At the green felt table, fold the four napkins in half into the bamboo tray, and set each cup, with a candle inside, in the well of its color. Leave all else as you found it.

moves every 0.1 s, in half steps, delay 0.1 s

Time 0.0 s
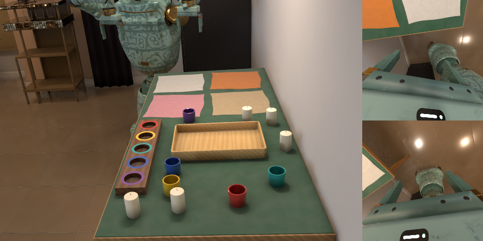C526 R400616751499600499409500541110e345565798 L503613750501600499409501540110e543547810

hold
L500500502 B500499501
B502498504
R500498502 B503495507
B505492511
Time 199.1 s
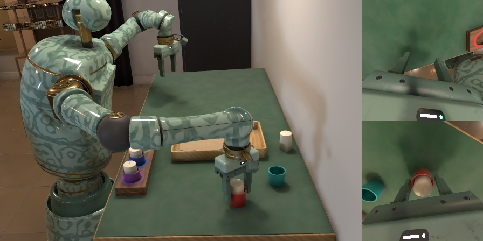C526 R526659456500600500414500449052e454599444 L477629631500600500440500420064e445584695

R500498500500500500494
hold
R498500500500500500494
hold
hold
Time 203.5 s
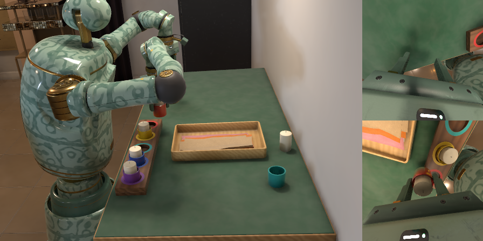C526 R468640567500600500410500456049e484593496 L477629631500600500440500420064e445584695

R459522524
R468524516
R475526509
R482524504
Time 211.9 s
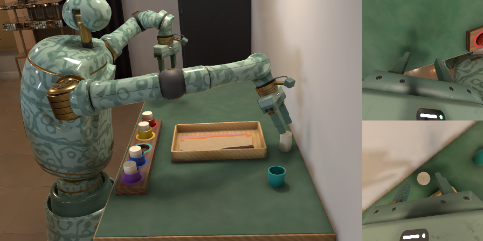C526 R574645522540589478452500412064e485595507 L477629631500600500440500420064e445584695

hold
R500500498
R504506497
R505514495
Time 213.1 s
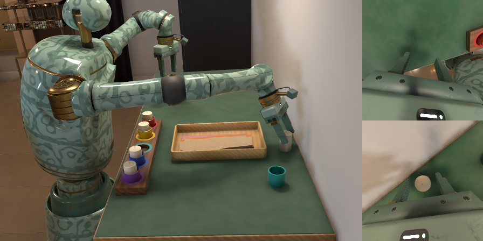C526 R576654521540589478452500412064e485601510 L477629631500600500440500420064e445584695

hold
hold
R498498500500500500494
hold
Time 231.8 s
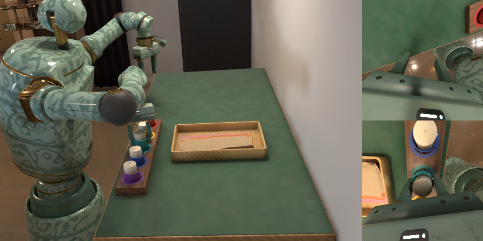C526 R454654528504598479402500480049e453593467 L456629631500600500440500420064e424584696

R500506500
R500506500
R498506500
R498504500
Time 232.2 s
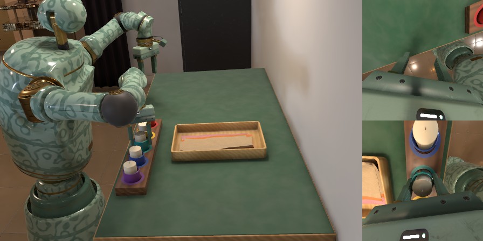C526 R454656528504598479402500480049e453594467 L456629631500600500440500420064e424584696

R498502500
hold
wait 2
R500500498
R500504498500500500516
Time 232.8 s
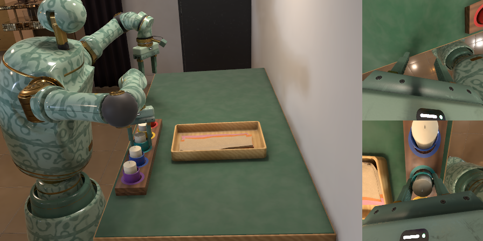C526 R454657528504598479402500480049e453595467 L456629631500600500440500420064e424584696

hold
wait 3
R498498500
hold
R498494500
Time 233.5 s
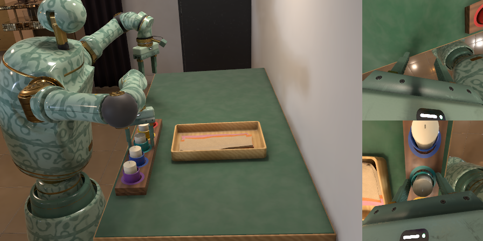C526 R454657528504598479402500480065e453595467 L456629631500600500440500420064e424584696

R500488500
R500478500
R498470500
R498462500
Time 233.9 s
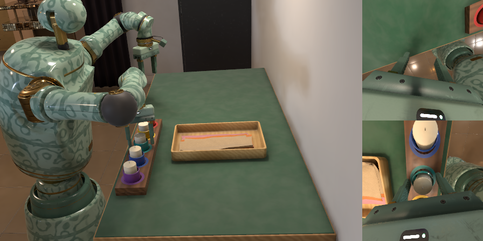C526 R454655528504598479402500480065e453593467 L456629631500600500440500420064e424584696

R500454500
R502450500500498500500
R502450500502494500500
R504452499502488502500
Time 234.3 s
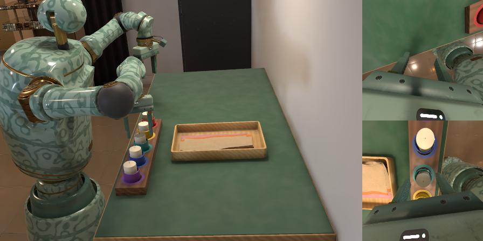C526 R454645528504598480402500480065e451587467 L456629631500600500440500420064e424584696

R508452499504482501500
R510452499506476501500
R512452498506470503500
R514454500508466503500
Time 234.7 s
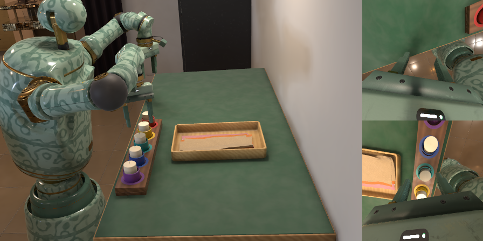C526 R456634528506598484406500467065e448581464 L456629631500600500440500420064e424584696

R514454500508466503500
R514452498506466503500
R512452498507466505500
R512454498507466505500
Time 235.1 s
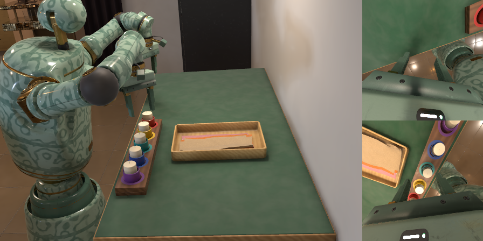C526 R459624528507599491418500443065e444576461 L456629631500600500440500420064e424584696

R514454498507466505500
R512454498505466505500
R510456499505466505500
R510462499505472505500
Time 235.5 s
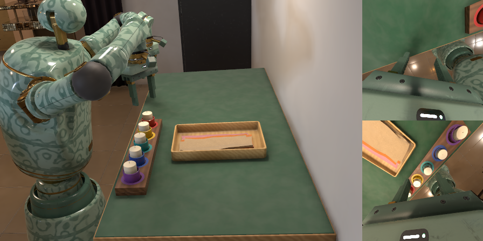C526 R462614527504600497435500424065e440571460 L456629631500600500440500420064e424584696

R508468497503478506500
R506478497503484504500
R502486500500490502500
hold
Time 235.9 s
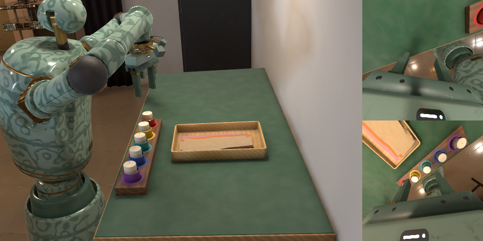C526 R464607527500600500450500413065e439568460 L456629631500600500440500420064e424584696

hold
hold
hold
hold
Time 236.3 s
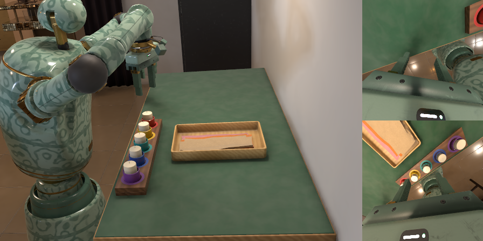C526 R464606527500600500452499413065e439568461 L456629631500600500440500420064e424584696

hold
hold
hold
hold
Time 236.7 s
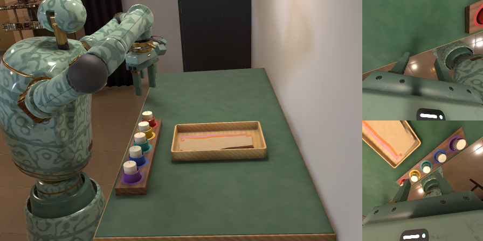C526 R464606527500600500451500413065e439568461 L456629631500600500440500420064e424584696

hold
hold
hold
hold
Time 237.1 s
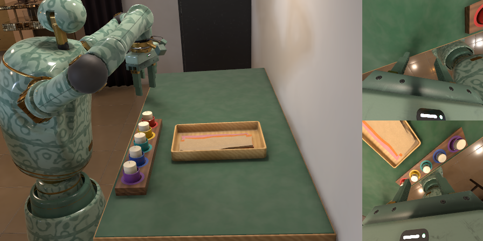C526 R464606527500600500451500413065e439568461 L456629631500600500440500420064e424584696

done
